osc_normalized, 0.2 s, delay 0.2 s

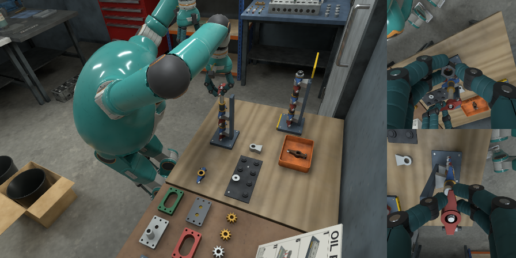R 402 -96 269, -2 4 -100, -97 24 3, 6, tips 0 -12 144, 12 9 145, -12 12 146. L 295 57 371, -2 0 -100, 76 65 -1, 7, tips 0 12 145, 12 -12 146, -12 -13 147. Base. Camera 431 -844 780, -14 72 -68, 99 9 -10

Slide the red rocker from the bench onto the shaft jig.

[0.001, 0.005, -0.139, 0.000, 0.000, 0.000, 1.00, 0.000, 0.000, 0.000, 0.000, 0.000, 0.000, 0.000, 0.000, 0.000, 0.000, 0.000, 0.000, 0.000, 0.000, 0.000, 1.00, 0.000, 0.000, 0.000, 0.000, 0.000, 0.000, 0.000, 0.000, 0.000, 0.000, 0.000, 0.000]
